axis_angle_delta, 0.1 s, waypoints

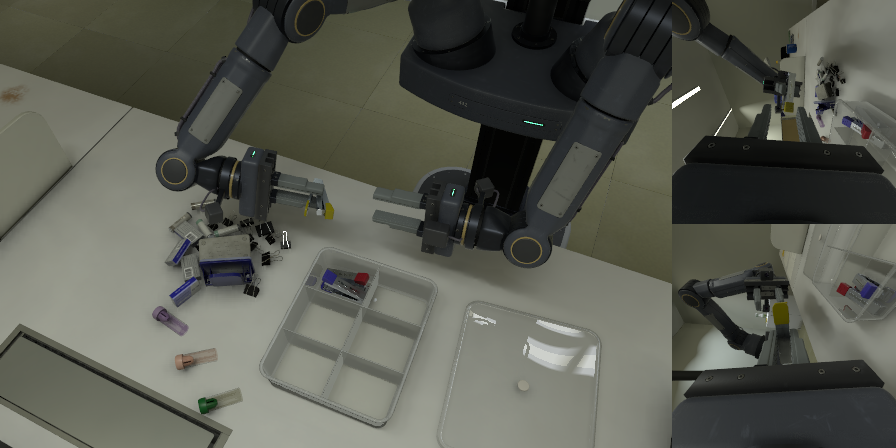R 536 -219 911, -27 95 -16, 28 -8 -96, 17. L 526 -107 928, 9 -99 -4, 16 6 -98, 36. Camera 1055 98 1631, -53 -29 -80, -43 90 -4

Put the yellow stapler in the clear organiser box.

right position: -2.6 1.2 0.8; rotation: 0.68 0.66 0.31 10.6; gripper: 1.1
left position: -0.1 0.0 0.0
